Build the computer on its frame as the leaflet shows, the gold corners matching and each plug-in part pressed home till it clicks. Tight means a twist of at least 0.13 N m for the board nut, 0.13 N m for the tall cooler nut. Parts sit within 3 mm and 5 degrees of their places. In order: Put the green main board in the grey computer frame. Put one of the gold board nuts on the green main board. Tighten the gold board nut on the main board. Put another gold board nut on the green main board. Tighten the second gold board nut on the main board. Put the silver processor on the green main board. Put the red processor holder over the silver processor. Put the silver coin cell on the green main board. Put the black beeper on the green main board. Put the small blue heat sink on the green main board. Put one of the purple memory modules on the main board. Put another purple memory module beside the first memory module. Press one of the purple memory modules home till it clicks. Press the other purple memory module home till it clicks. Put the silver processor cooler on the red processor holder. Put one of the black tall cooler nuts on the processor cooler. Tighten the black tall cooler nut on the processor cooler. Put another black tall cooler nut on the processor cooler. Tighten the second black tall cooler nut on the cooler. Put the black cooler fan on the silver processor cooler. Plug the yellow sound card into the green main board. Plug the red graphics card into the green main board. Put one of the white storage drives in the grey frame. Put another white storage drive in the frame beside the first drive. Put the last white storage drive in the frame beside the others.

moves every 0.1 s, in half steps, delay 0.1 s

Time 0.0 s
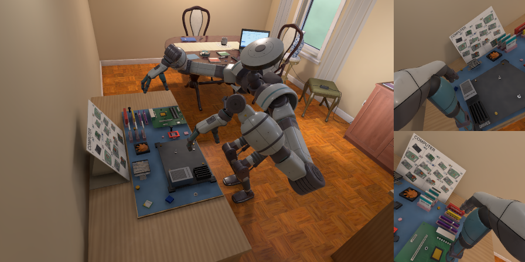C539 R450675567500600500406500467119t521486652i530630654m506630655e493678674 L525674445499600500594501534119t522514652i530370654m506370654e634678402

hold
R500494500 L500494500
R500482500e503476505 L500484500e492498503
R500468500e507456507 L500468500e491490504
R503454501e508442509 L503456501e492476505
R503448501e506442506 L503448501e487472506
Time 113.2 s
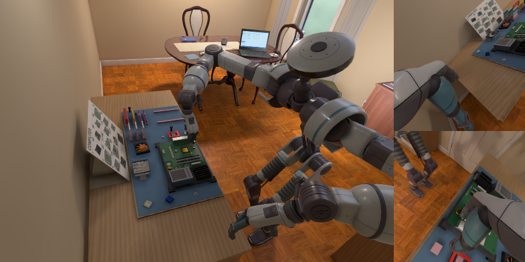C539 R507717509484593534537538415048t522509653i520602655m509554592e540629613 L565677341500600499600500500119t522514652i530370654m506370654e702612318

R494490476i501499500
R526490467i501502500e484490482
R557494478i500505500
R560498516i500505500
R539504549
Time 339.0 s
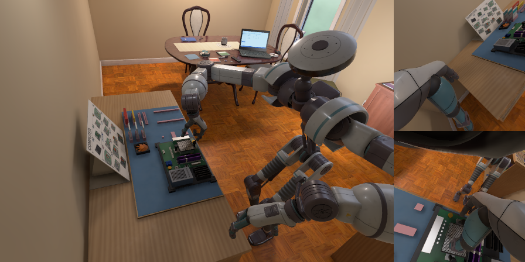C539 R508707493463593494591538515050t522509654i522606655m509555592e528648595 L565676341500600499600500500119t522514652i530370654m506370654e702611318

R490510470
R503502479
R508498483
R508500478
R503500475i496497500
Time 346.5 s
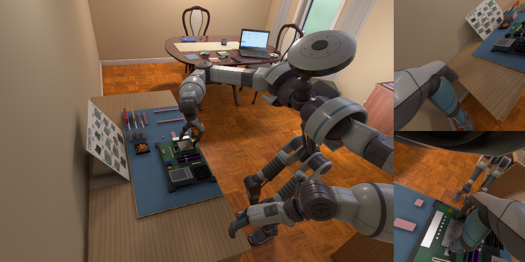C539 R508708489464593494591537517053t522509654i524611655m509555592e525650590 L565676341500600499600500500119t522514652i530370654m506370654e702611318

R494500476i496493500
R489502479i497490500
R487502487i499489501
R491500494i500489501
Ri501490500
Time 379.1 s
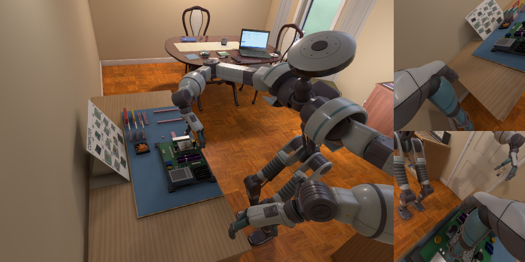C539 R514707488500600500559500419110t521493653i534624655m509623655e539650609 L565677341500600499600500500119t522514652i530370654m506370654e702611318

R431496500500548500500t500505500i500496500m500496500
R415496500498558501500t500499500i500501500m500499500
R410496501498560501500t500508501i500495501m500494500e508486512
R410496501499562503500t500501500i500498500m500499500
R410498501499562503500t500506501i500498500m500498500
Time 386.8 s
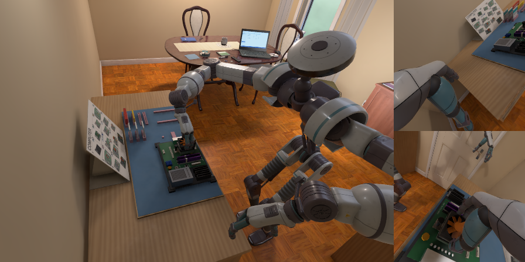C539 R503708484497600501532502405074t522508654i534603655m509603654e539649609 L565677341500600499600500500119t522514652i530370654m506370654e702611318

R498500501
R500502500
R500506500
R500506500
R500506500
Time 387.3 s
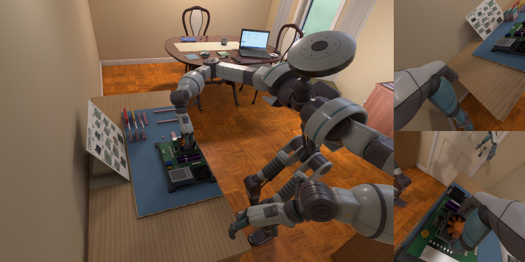C539 R502709484494600502532504405074t522508654i534603655m509603654e539650609 L565677341500600499600500500119t522514652i530370654m506370654e702611318

R505502497
R509502496
R511500495
R511500495
R507502496498500497500
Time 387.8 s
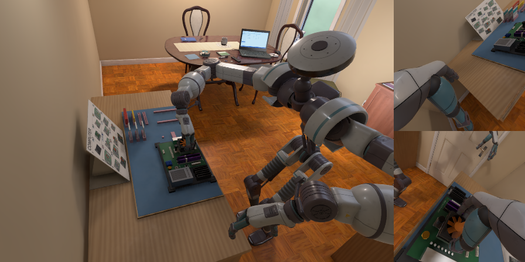C539 R503710483494600502532504405074t522508654i534602655m509602654e539650609 L565677341500600499600500500119t522514652i530370654m506370654e702611318

R504504500497500492500
R501506502496500491500
R501506502496500491500
R499506503e500498500
R499504503
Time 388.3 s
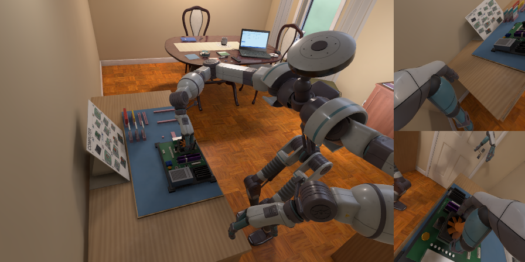C539 R503711483500600500532500405074t521508653i533602655m509602654e539651609 L565677341500600499600500500119t522514652i530370654m506370654e702611318

R501504502
hold
hold
R501504502t505547491i498478496m500479495
R499504503t506556487i498473495m499474493
Rt506558486i498471495m499473493
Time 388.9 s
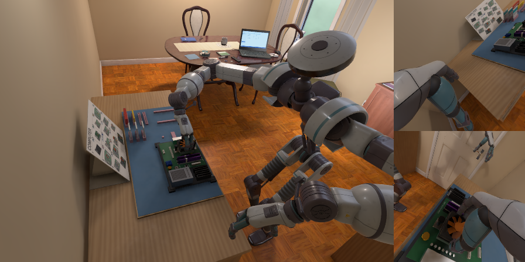C539 R503711484500600500532500405073t522509653i533602655m509602654e539650609 L565677341500600499600500500119t522514652i530370654m506370654e702611318

Ri498471495m499472493
R501508502
R501514502
R501520502
R501526502
R501532502t505557486m500472492
R501536502
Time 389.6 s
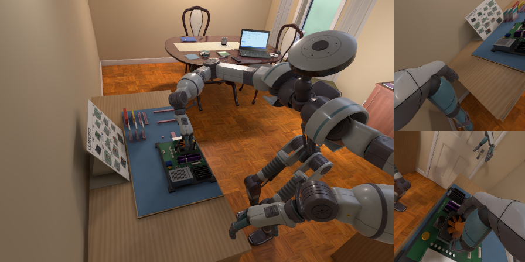C539 R503711484499600499532500405073t521509653i533602654m509602654e539651609 L565676341500600499600500500119t522514652i530370654m506370654e702611318

R499538503
hold
hold
R499524503
R500514504
R500506504
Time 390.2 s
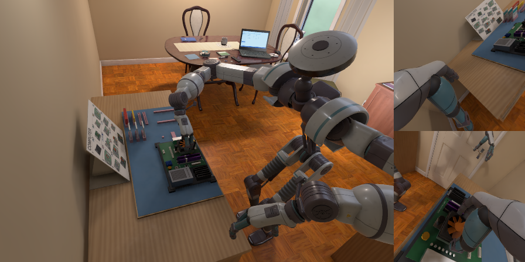C539 R503711483500600500532500405073t521508653i533601654m509601654e539651608 L565677341500600499600500500119t522514652i530370654m506370654e702611318

R501498502
R501494502
R501492502
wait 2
Rt502530497i499485498m499485497
Rt500501500i500499500m500499500
Rt500499500i500501500m500501500
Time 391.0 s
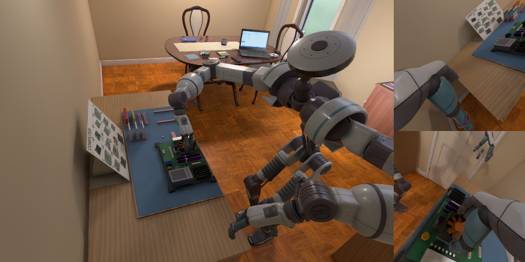C539 R503711483500600500532500405075t521507653i534602654m509603654e539651609 L564677341500600499600500500119t522514652i530370654m506370654e702611318

hold
Rt501500500i500501500
R499498503m500501500
Rt500496500i500504500m500504500
Rt500495500i500508500m500508500
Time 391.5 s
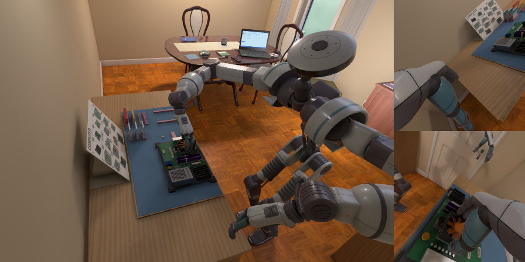C539 R503710484500600500532500405080t522505653i534606655m509606655e539651609 L565677341500600499600500500119t522514652i530370654m506370654e702611318

Rt500497500i500509500m500509500
Rt500501500i500504500m500504500
R500494500i500499500m500499500
R500484500t500502500i500498500m500498500
R500480500
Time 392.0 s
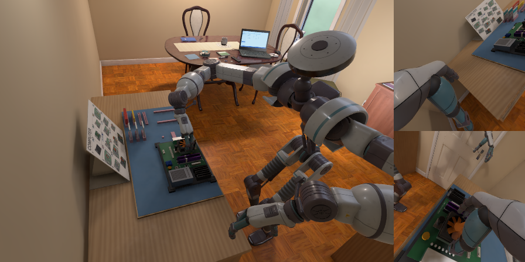C539 R503709484500600500532500405088t521503653i534612655m509611655e539650609 L565677341500600499600500500119t522514652i530370654m506370654e702611318

R502488499t500501500
hold
hold
hold
R500494500t500503500i500496500m500497500
R497486502500502500500t500507500i500493500m500493500e499488503
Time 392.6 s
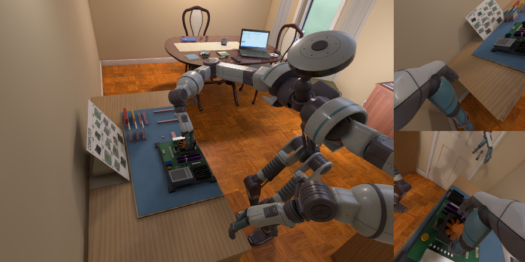C539 R503707484500600500532500405086t522505653i534611655m509611655e539650609 L565677341500600499600500500119t522514652i530370654m506370654e702611318

R486480511500508500500t500510500i500490500m500490500
R470478524500514500500t500511500i500490500m500489500
R442478547500528500500t500511500i500489500m500489500
R419480567500540500500t500510500i500489500m500489500
R408484579500546500500t500509500i500489500m500489500
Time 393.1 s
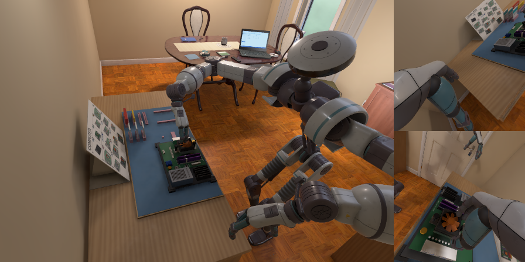C539 R492701492500600500514500401054t522520653i534594655m509595655e543646614 L565677341500600499600500500119t522514652i530370654m506370654e702611318

R405486578501546502500t500509500i500489500m500489500e530478531
R405488578501546502500t500509500i500489500m500489500e527478528
R406488575501546502500t500510500i500489500m500489500e520482520
R407490577501546502500t500510500i500495500m500494500e519488519
R404492576499546503500t499506500i500498500m500498500e513488513
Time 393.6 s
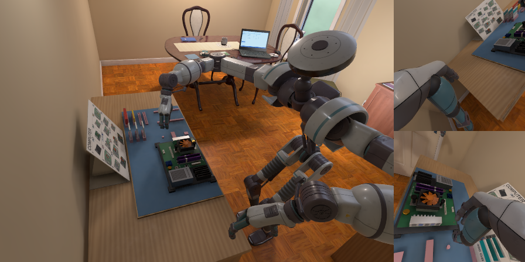C539 R467698512501600500473500404024t522534653i534578655m509578655e549641620 L565677341500600499600500500119t522514652i530370654m506370654e702611318

R405494578499546503500t500504499i500496499m500496499
R405498578501546502500t499500500i500498500m500498500
R407504577501546502500t500503500i500498500
R406510575501546502500t500506499i499498500m500498499
R404516576501546502500t500501500i500499500m500499500
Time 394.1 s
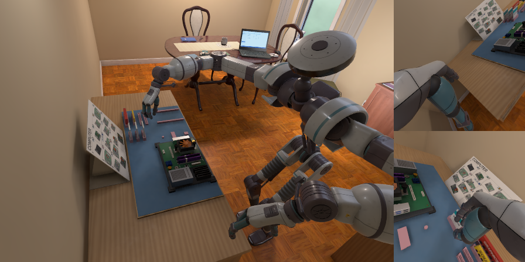C539 R443698532501600499437500423016t521539653i534576655m509576654e549641620 L565677341500600499600500500119t522514652i530370654m506370654e702611318

R404522576502546503500t500501500m500501500
R404530576502548503500m500501500e478504481
R406538575502546503500e476504477
R413546568501542502500
R425552558501536502500
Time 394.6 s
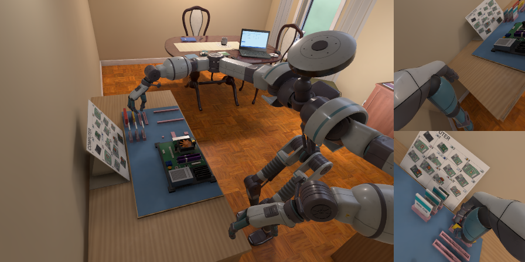C539 R419706552501600499411500454015t521540653i534575655m509576654e543643615 L565677341500600499600500500119t522514652i530370654m506370654e702611318

R448548541504526502500
R469534525504516502500
R485518510502508503500
hold
hold
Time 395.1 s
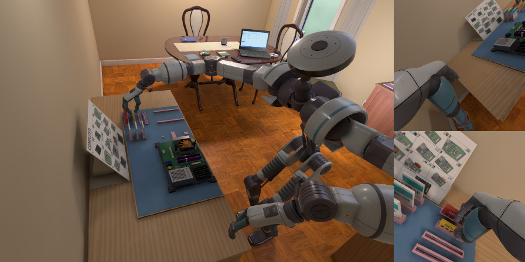C539 R411713558500600499406500466015t521540653i534575655m509576654e540646611 L565677341500600499600500500119t522514652i530370654m506370654e702611318

hold
R502508499
R501514497
R501520497
R501520497
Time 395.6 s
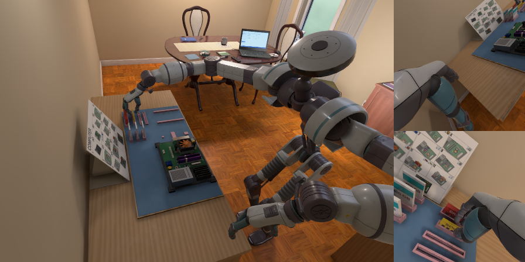C539 R411716557499600500406499466014t521540653i534575655m509575654e540647611 L565677341500600499600500500119t522514652i530370654m506370654e702611318

R501520502m500501501
R500518500
R500512500
R500510500
Rm500503501
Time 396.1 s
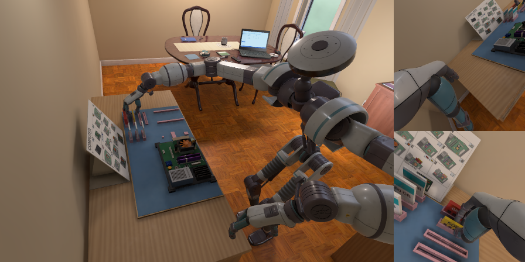C539 R411719558499600500406499466014t521540653i534575655m509574654e540648611 L565676341500600499600500500119t522514652i530370654m506370654e702611318

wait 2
Rt500503500i500497500m500498501
Rt500505500i500495500m500496500
Ri500495500m500496500
Rt500504500i500495500m500495500
Rt500499500i500495500m500501500
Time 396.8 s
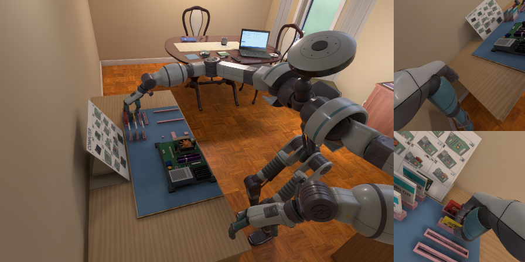C539 R411719557499600500406499466006t522544653i534571655m509570654e540648611 L565677341500600499600500500119t522514652i530370654m506370654e702611318

Rt500504499i499498499m500499499
R500502500t501512496i499496498m500496497
Rt502520493i498493496m499492496
Rt502521492i498491496m499491496
Ri498490496
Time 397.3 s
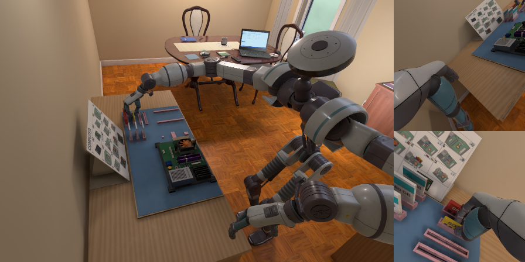C539 R411720557499600500406499466003t521546653i534569654m509569654e540648611 L565677341500600499600500500119t522514652i530370654m506370654e702611318

Rt502519493
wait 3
R500498500
R500496500
R500494500
R500492500
R500488500
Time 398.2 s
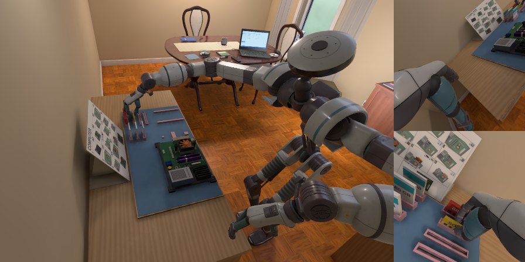C539 R411719557499600500406499466003t521546652i534569654m509569654e540648611 L565677341500600499600500500119t522514652i530370654m506370654e702611318

R500486500
R500482500
R500478500
R500474500
R500480500
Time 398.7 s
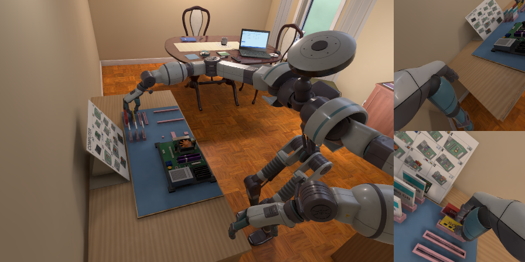C539 R411714558499600500406499466003t521546652i534569654m509569654e540647611 L565677341500600499600500500119t522514652i530370654m506370654e702611318

hold
hold
hold
R500484500e498488501
R502466496e500482504
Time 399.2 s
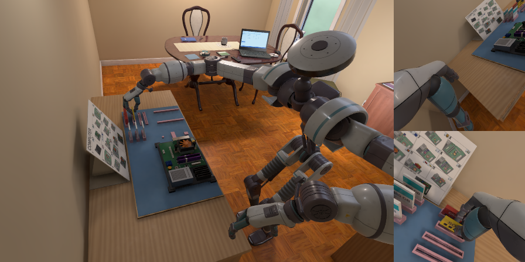C539 R411712558500600500406500466003t521546652i534569654m509569654e540646611 L565677341500600499600500500119t522514652i530370654m506370654e702611318

R512446485e507476510
R528440465502500499500
R548428434503500501500
R566428407
R576434393503500501500
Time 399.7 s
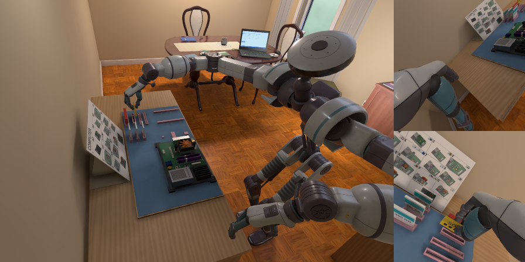C539 R420696545499600501406499466003t521546652i534569654m509569654e543640615 L565677341500600499600500500119t522514652i530370654m506370654e702611318

R580446391503500501500
R581472393503500501500e496488498
R579492394503500501500
R578512392
R578526392502500499500
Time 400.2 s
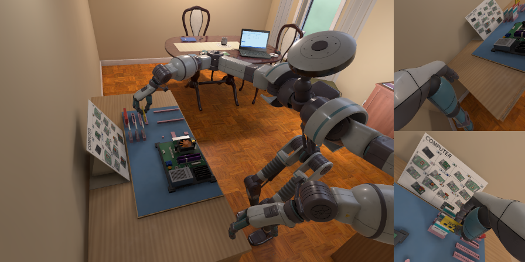C539 R441689518497600504406498467003t521546652i534569654m509569654e542639614 L565677341500600499600500500119t522514652i530370654m506370654e702611318

R578538392504500500500e473518470
R578544392e466514462
R578550392503498501500
R577552395
R570546402502500499500
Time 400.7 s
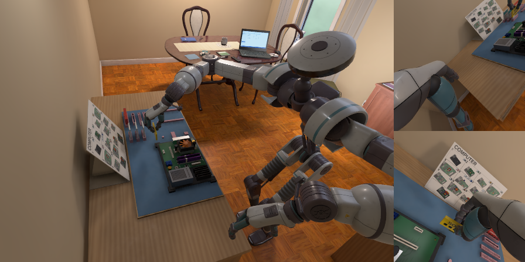C539 R461701491496600506406498466003t521546652i534569654m509569654e533645604 L565677341500600499600500500119t522514652i530370654m506370654e702612318

R561544418502500499500e465526446
R543538441
R527528464501500502500
R514518484
R504506495
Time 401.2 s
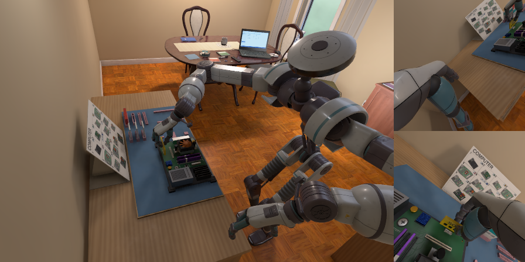C539 R472709477496600508406499466003t521546652i534569654m509569654e528650595 L565677341500600499600500500119t522514652i530370654m506370654e702611318

hold
hold
R500504500
R498508501
R499508503
R500506500
